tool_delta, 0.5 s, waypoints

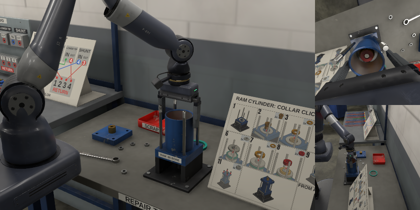R 59 474 1092, 0 100 0, -83 0 56, 109. Base. Camera 665, -1 36 93, 100 2 0

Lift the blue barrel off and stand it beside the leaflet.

R500499500500500500466 B500500500
